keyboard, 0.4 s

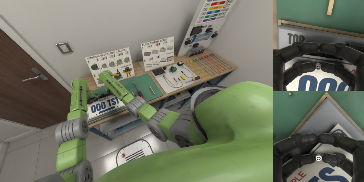R -199 714 457, 3 100 8, 92 0 -39, 0, tips 19 -8 131, 18 7 131, -18 13 130, -18 -13 130. L -381 713 386, -4 100 8, 85 0 53, 0, tips 18 8 130, 18 -7 130, -18 -12 130, -18 12 130. Base. Camera 767, 0 82 57, 100 0 0

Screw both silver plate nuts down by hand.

R> d6 s4 e23 thumb 0 0 -1 index 0 -1 -2 middle 0 -4 -2 ring 0 3 -1 L> d7 w2 e23 thumb 0 0 -1 index 0 2 -1 middle 0 4 -1 ring 0 -4 -2
